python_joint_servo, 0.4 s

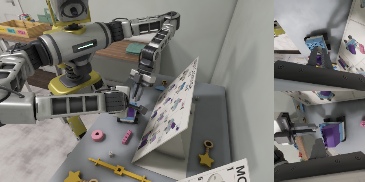R joints 95 33 -104 100 -38 58 11, 352 11 123, -43 63 -65, 37 -53 -76, 0. L joints 105 53 -112 131 -85 50 -11, 333 86 90, 3 -45 -89, 100 8 0, 14. Torso joints 308. Base. Camera 744 -332 574, -55 57 -61, 72 70 0
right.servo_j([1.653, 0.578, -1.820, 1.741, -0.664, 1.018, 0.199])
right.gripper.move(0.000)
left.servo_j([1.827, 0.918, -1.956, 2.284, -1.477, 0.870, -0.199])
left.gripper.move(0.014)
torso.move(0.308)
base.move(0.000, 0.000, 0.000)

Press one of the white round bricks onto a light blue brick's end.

right.servo_j([1.650, 0.577, -1.822, 1.741, -0.666, 1.015, 0.197])
left.servo_j([1.822, 0.917, -1.974, 2.283, -1.495, 0.854, -0.199])
left.gripper.move(0.000)
